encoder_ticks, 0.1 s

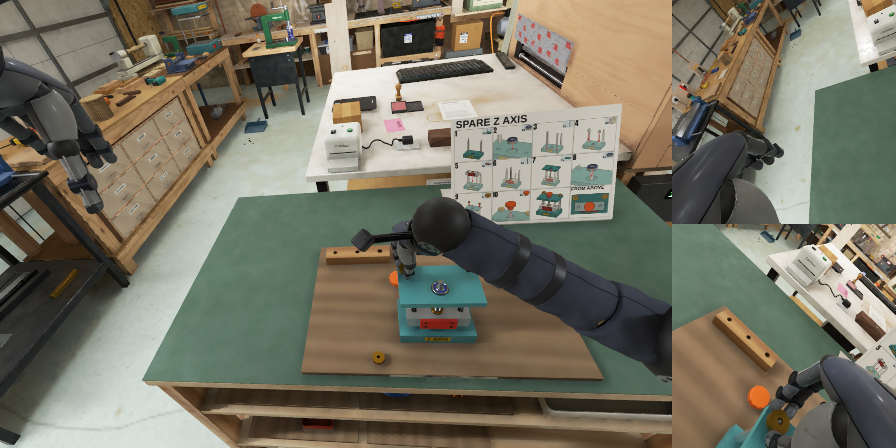R joints 19 16 -32 108 -5 -93 53, 526 -151 169, 1 1 -100, 93 -37 0, 17, tips 15 30 124, 24 62 126, 6 62 125, -10 42 56, -22 41 51. L joints 85 45 -56 102 62 -97 46, 583 222 497, 0 0 -100, -100 0 0, 96, tips 15 12 123, 21 -106 124, 4 -106 125, -13 -107 122, -28 -104 102. Torso joints 907. Base. Camera 188 97 646, 72 -26 -64, -44 -89 -13
2268,2231,1680,3280,1986,987,2654,17,15,30,124,24,62,126,6,62,125,-10,42,56,-22,41,51,3011,2563,1410,3208,2758,950,2575,96,15,12,123,21,-106,124,4,-106,125,-13,-107,122,-28,-104,102,907,0,0,2048

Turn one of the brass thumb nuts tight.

2293,2164,1662,3228,1869,872,2800,3,17,41,121,22,55,124,6,57,123,-10,43,56,-21,41,51,3012,2563,1410,3209,2758,949,2576,96,15,12,123,21,-106,124,4,-106,125,-13,-107,122,-28,-104,102,906,0,0,2048
